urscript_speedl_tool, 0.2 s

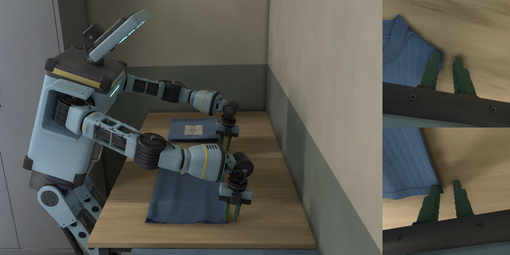R 115 808 1275, -17 99 1, 98 17 -5, 22. L 140 812 1914, -17 99 1, 98 17 -5, 22. Base. Camera 831, -1 34 94, 100 3 0

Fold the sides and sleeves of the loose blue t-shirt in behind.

speedl(in_tool([0.000, 0.040, -0.009, -0.17, 0.01, 0.00]), a=5) # right
rq_move(204) # right
speedl(in_tool([0.002, 0.041, -0.009, -0.16, 0.00, 0.00]), a=5) # left
rq_move(203) # left
set_base([0.000, 0.000, 0.00])
